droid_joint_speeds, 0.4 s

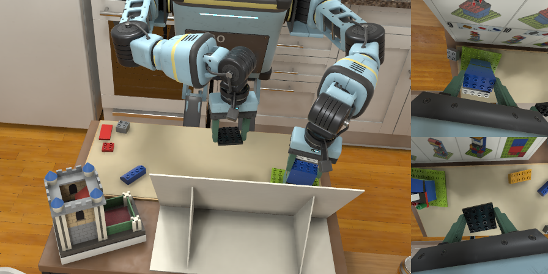R joints 119 4 -80 70 88 -100 55, 547 20 142, 0 0 -100, 20 -98 0, 63. L joints 127 21 -105 52 112 -95 21, 624 207 120, -19 -6 -98, -14 -99 8, 63. Torso joints 402. Base. Camera 1503 -28 956, -76 -1 -65, -6 100 5

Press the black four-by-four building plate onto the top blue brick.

[-0.03, 0.00, -0.01, 0.01, -0.01, 0.01, 0.01, 0.52, 0.00, 0.00, 0.00, 0.00, 0.00, 0.00, 0.00, 0.60, 0.000, 0.000, 0.000, 0.000]
